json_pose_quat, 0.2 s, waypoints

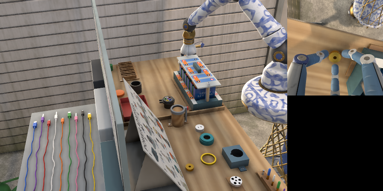R 379 -373 25, 0 0 -100, 26 96 0, 36, tips 0 -26 147, 22 13 147, -23 13 147. Base. Camera 858 1107 838, -12 -83 -54, -98 17 -5
{"arm": {"position": [0.379, -0.373, 0.025], "rotation": [0.001, -0.133, -0.991, 0.000], "gripper": 0.036, "thumb": [0.000, -0.026, 0.147], "index": [0.022, 0.013, 0.147], "middle": [-0.023, 0.013, 0.147]}, "base": [0.000, 0.000, 0.000]}

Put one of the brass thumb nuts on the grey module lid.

{"arm": {"position": [0.379, -0.373, 0.017], "rotation": [0.000, -0.134, -0.991, 0.003], "gripper": 0.028, "thumb": [0.000, -0.021, 0.147], "index": [0.018, 0.010, 0.147], "middle": [-0.019, 0.011, 0.147]}}
